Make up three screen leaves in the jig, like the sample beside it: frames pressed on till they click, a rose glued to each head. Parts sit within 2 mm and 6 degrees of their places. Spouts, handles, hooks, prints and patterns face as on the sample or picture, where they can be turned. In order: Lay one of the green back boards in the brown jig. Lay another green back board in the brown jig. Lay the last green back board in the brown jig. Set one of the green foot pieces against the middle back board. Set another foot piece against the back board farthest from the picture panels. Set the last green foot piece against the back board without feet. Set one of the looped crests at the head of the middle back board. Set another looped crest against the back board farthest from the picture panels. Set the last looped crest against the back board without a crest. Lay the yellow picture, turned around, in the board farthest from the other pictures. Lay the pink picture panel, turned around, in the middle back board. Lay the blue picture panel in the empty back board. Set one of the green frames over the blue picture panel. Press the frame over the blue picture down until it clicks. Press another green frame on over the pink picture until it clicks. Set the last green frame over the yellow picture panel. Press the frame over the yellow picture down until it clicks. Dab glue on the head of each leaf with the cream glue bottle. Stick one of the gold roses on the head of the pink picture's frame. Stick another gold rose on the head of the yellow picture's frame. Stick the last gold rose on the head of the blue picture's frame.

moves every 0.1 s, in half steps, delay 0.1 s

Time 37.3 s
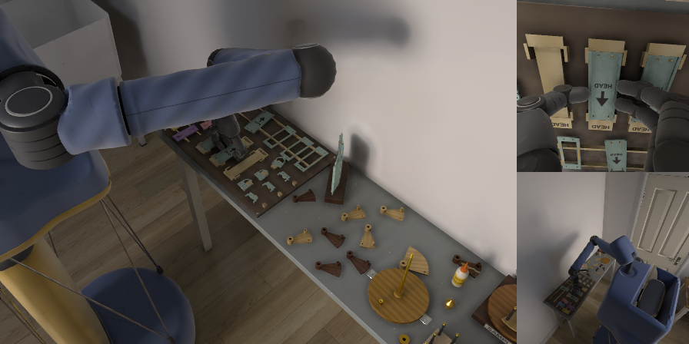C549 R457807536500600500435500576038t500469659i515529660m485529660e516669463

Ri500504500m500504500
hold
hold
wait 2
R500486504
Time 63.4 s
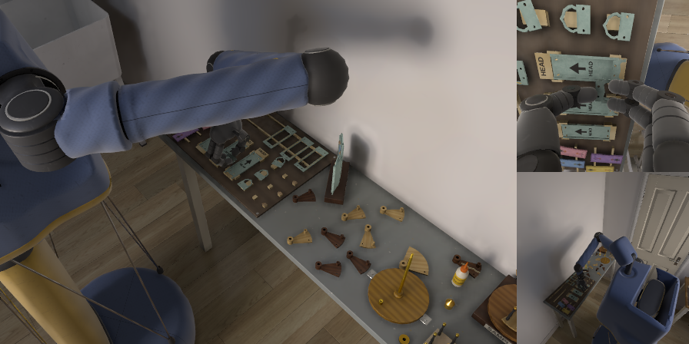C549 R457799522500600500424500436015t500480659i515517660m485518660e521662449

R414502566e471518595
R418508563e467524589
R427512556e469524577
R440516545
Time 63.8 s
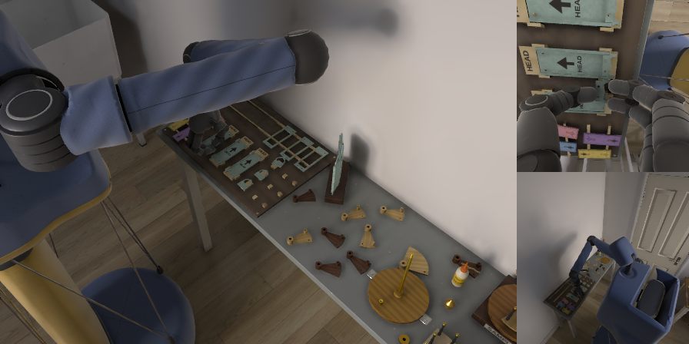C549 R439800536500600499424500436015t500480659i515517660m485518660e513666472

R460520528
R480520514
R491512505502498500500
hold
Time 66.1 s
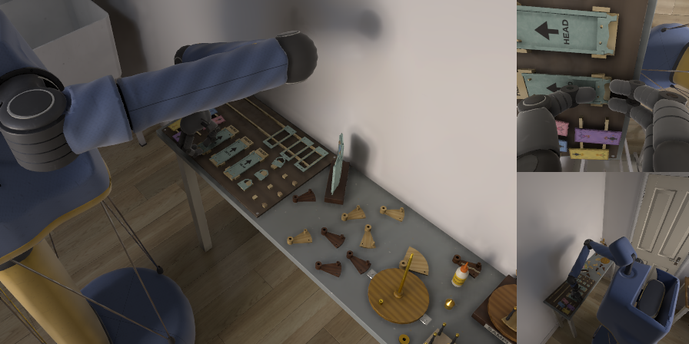C549 R432807541500600500424500435021t500477659i515520660m485520660e508673482

hold
hold
hold
R500486498500504500500
R505472493500508500500t500497500i500503500m500503500
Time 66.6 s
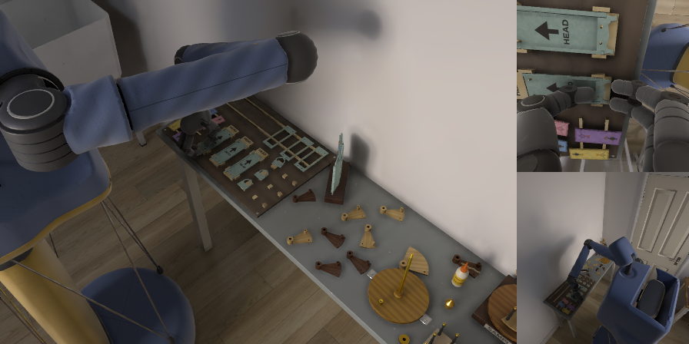C549 R432806541500600500424500435023t500476659i515522660m485522660e508673482

R515468480500522500500t500494500i500506500m500506500
R526472465500538500500m500506500
R542478453500552500500e533488429
R549482443500560500500e534492417
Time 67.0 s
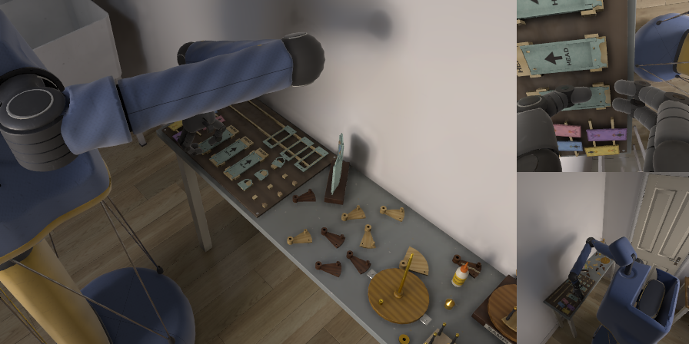C549 R437800535500600500412500453034t500471659i515527660m485527660e512670475

R549486439500564500500e533496411
R549490439500566500500
R551492442500566498500
R549496441500564498500
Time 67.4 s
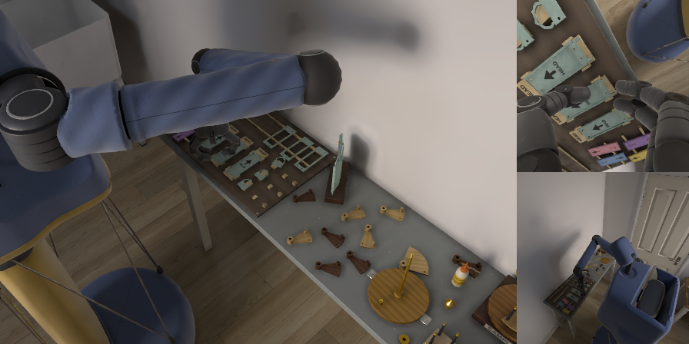C549 R449798522500600500400500500035t500470659i515528660m485528660e519668457

R549498441500564500500e519500408
R549500439500564500500
R549502441500564500500
R547506443500562500500
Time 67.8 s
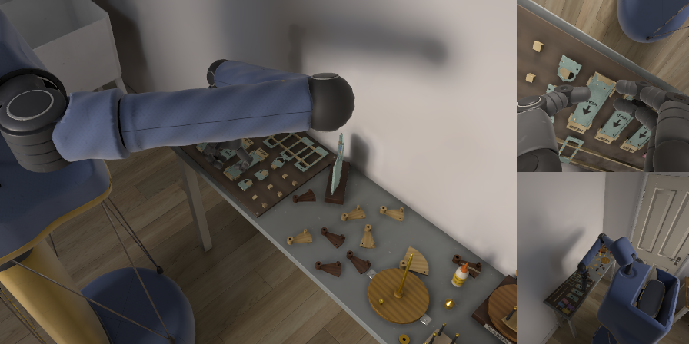C549 R460798509500600501411500546035t500470659i515528660m485528660e523669437

R542510451498554500500
R533512460498542500500
R521516474500528498500e501508458
R510516487500516498500
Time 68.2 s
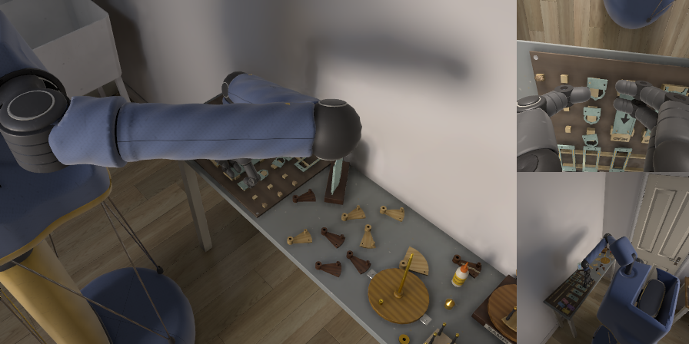C549 R469801500499600500434500575035t500470659i515528660m485528660e524671420

R502510496
hold
hold
hold
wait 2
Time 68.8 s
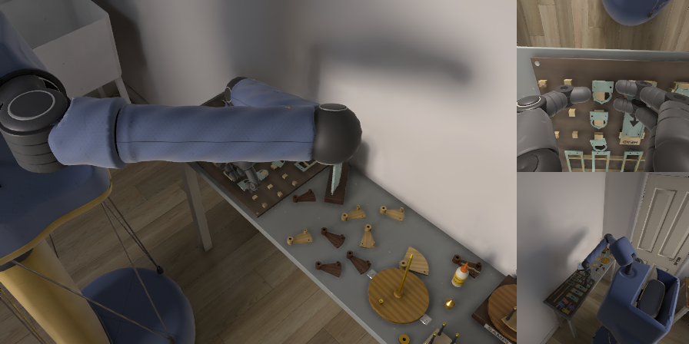C549 R470803498500600500438500578035t500470659i515528660m485528660e524672417

R496496504
hold
hold
hold
R498506500
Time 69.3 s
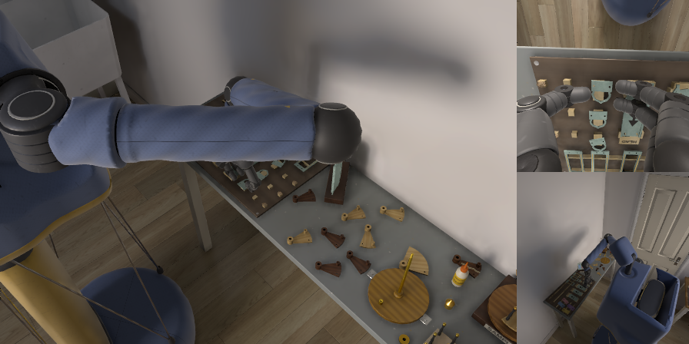C549 R470803499500600500438500578035t500470659i515528660m485528660e524672418

R498512500
R498514500
R498510500
R498506500
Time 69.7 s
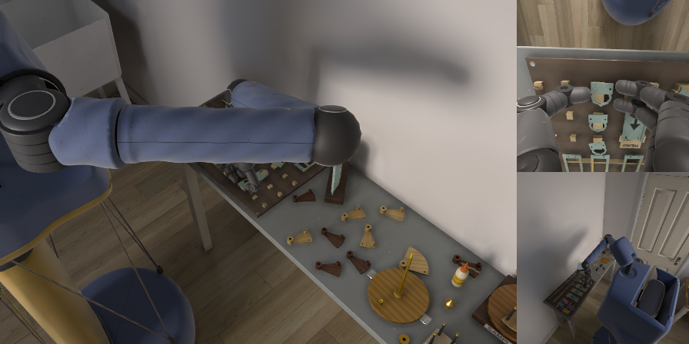C549 R470805499500600500438500578035t500470659i515528660m485528660e524674418

R498502500
hold
hold
Rt500508500i500495500m500495500
hold
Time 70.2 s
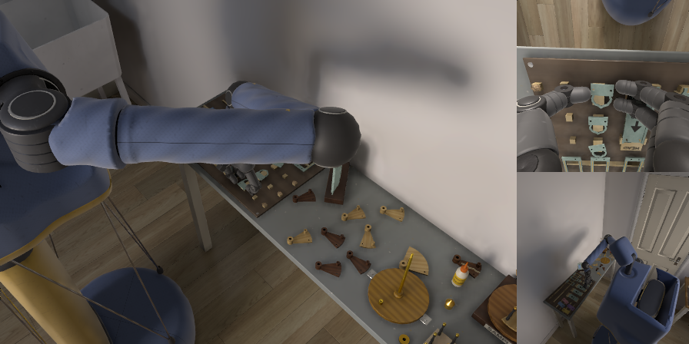C549 R470807499500600500438500578035t500470659i515528660m485528660e524675418

Ri500495500m500495500
Rt500499499i500499499m500499499
Rt500500498i500498498m500498498
Rt500501498i500497498m500498498
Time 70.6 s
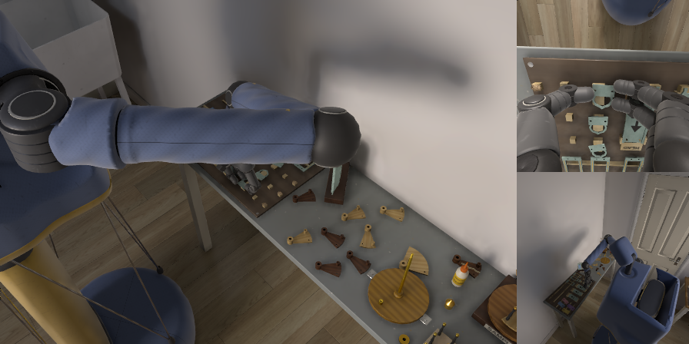C549 R470807499500600500438500578027t500475659i515525661m485524660e524675418

R498492502i500498499
R498482504
R496474518m500498500
R493472539
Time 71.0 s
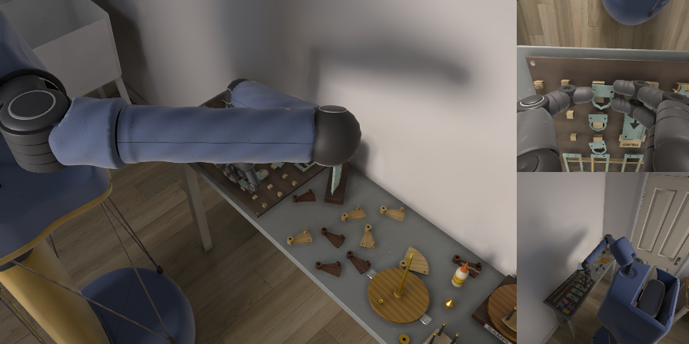C549 R470804499500600500438500578027t500475658i515524660m485524659e524674418

R492476564e500486554
R494482584e495486578
R493486596500498500500
R492492600
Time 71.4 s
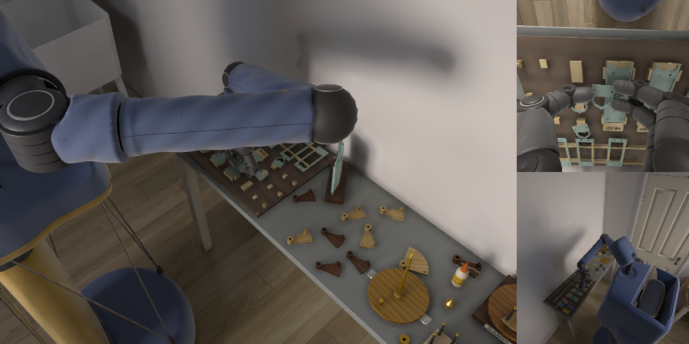C549 R469800514500600500437500578027t500475658i515524660m485524660e524671430

R491498596500498500500
R491502596
R491504590502498498500e481506576
R493508576
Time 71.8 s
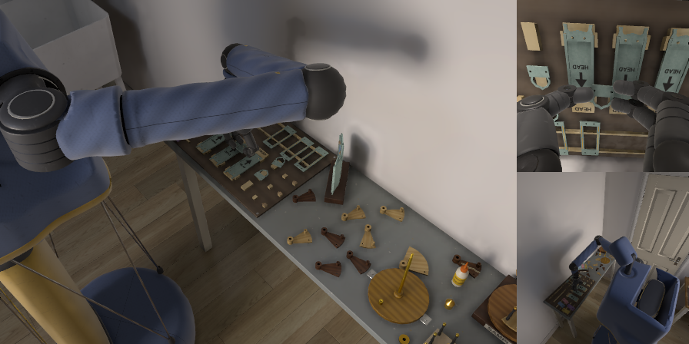C549 R468800535500600499436500577027t500475658i515524660m485524660e520672449

R496514554502498498500
R496518530
R497516510
R498506502500500500500
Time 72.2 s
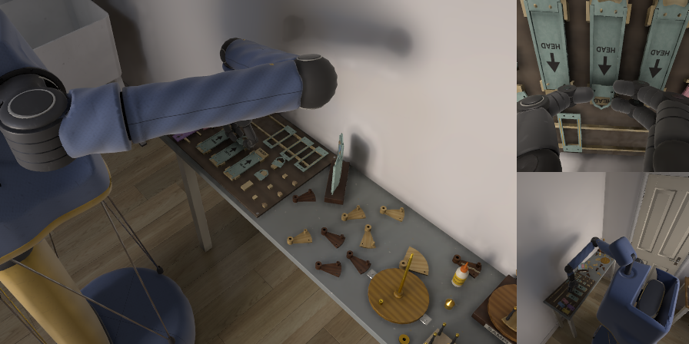C549 R467804545500600500436500577027t500475658i515524660m485524660e517674460

hold
hold
hold
R496502500500496500500
R496504500500494500500
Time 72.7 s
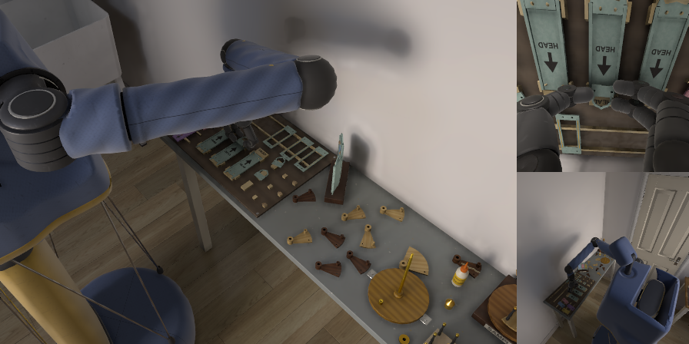C549 R467805545500600500436500576027t500475658i515524660m485524660e517675461

hold
R498500500500498500500i500499500
Rt500501500m500499500
Rt500499500i500501500m500501500
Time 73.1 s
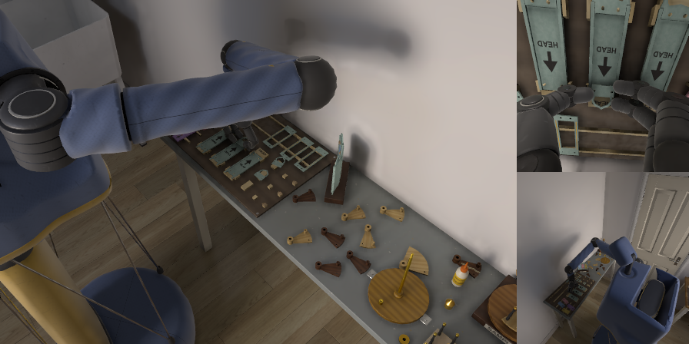C549 R467806545500600500433500574027t500475658i515524660m485524660e517675461

Rt500497500i500502500m500502500
Rt500496500i500504500m500504500
hold
Rt500498500m500503500
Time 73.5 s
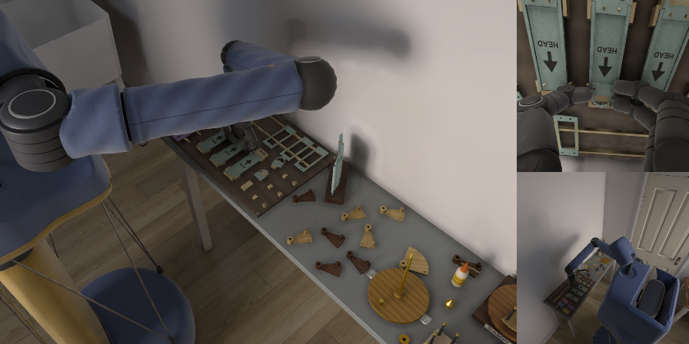C549 R467806545500600500433500574031t500472659i515526660m485526660e517675461

hold
Ri500501500
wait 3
R498486496
R501472488
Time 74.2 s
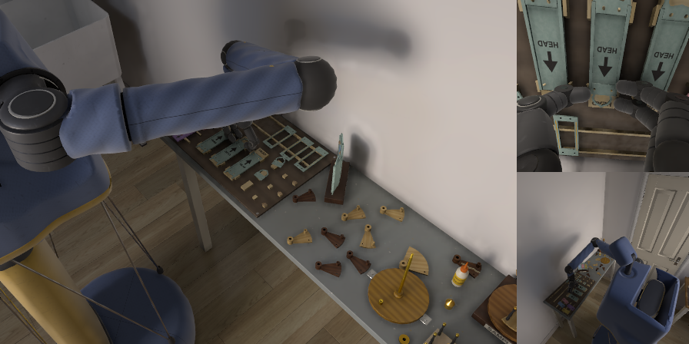C549 R467806545500600500433500574036t500470659i515528660m485528660e517675461

R512468467
R523474444500502500500e519476440
R531480423
R539486412500502500500
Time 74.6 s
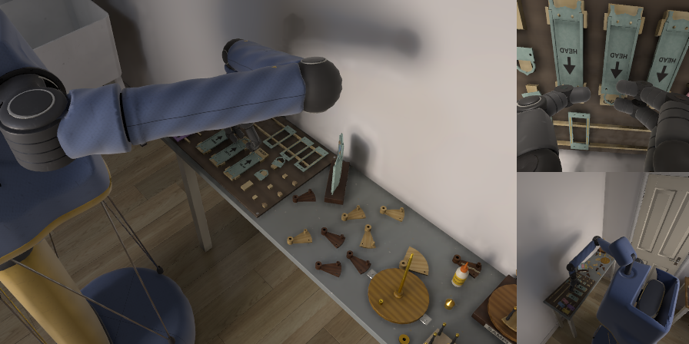C549 R470800538500600500433500575036t500470659i515529660m485528660e520671453

R539494406
R537500410498502500500e513496405
R532504421498502500500e508496418
R524510436e504502432
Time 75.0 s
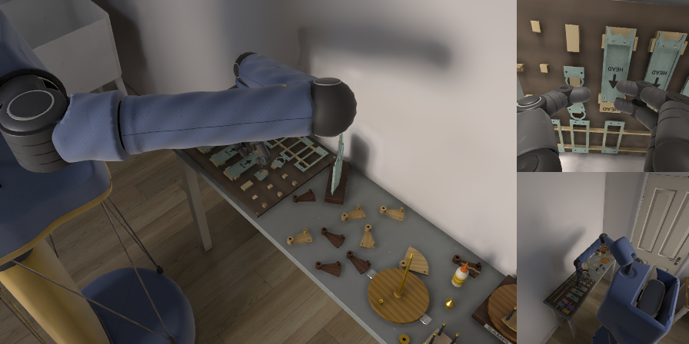C549 R478799521500600501434499575036t500470659i515529660m485528660e524669431

R517514458
R507518477
R501510492
hold
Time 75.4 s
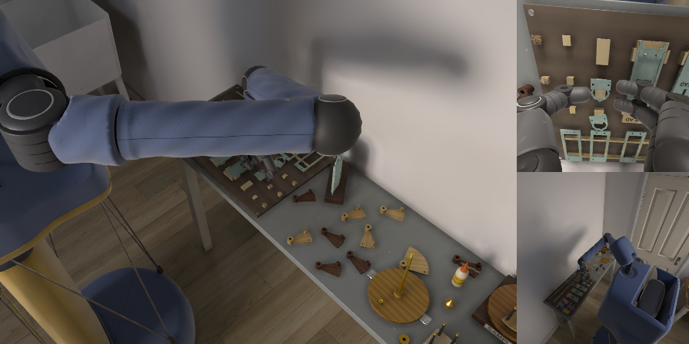C549 R483802509500600500435500576036t500470659i515529660m485528660e524670421

R498498500500502498500
hold
hold
R498504502
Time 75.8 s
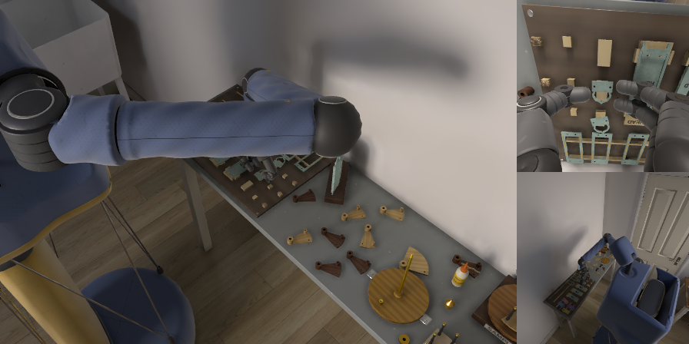C549 R483803508500600500435500576036t500470659i515529660m485528660e524670420

R498512502
R498514500
R498510500
R498506502
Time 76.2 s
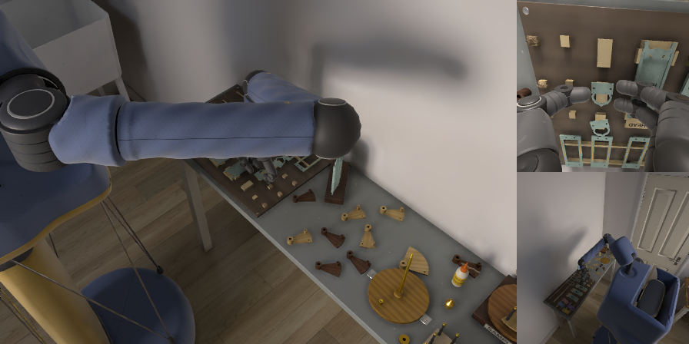C549 R483805508500600500435500576036t500470659i515529660m485528660e524672421

R496502502
hold
Rt500505500i500496500m500496500
R498498500i500495500m500495500
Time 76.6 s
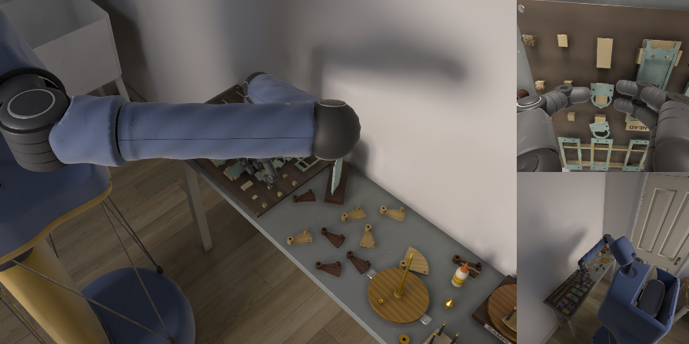C549 R483807508500600500435500576036t500470659i515529660m485528660e524673421

Rt500505500i500495500m500495500
Rt500503500i500495500m500495500
Rt500498500i500499500m500499500
Rt500500499i500498499m500498499
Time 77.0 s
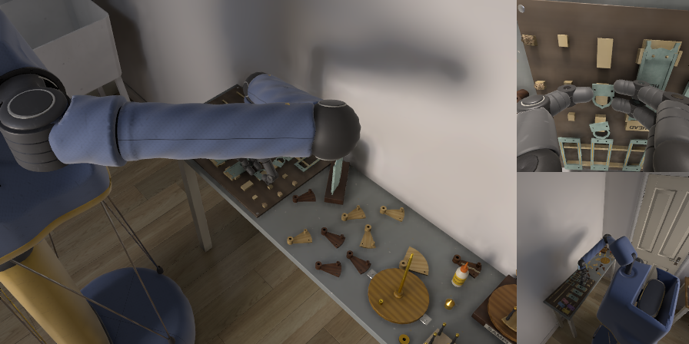C549 R483807508500600500435500576028t500474659i515525661m485524660e524673421

R498496500t500502498
R498488502t500503499i500497499m500497499
R495478505
R493474523t500503499
